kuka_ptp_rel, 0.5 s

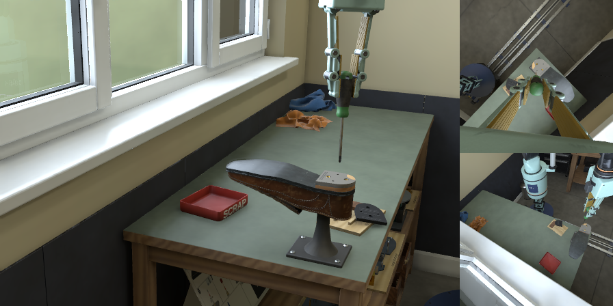R joints -42 32 97 4 47 108, 608 547 1167, 1 8 -100, 93 36 4, 31. Torso joints 213. Base. Camera 691 1876 1429, 12 -94 -31, -99 -13 2

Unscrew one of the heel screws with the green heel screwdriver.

PTP_REL {A1 -4.30, A2 3.76, A3 -5.42, A4 -4.55, A5 4.57, A6 4.36}
GRIP(0.3)
